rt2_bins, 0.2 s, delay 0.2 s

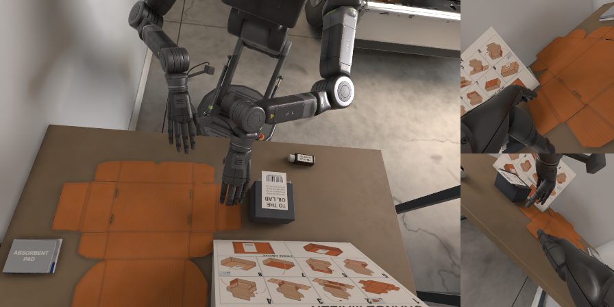R 509 -56 830, 9 8 -99, 84 52 12, 26, tips 55 104 75, 26 140 102, 5 150 107, -18 145 98, -40 123 85. L 645 143 872, 8 -2 -100, -95 -30 -7, 96, tips 15 12 123, 21 -104 125, 4 -106 125, -12 -106 122, -28 -103 103. Base. Camera 876 175 1570, -42 -8 -90, -39 92 10

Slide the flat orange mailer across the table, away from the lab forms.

0 140 129 136 128 139 149 184 128 128 128 128 126 130 128 130 127 128 128 128 128 128 128 137 131 124 125 131 130 0 128 128 128 128 128 128 128 128 128 128 128 128 128 128 128 128 128 128
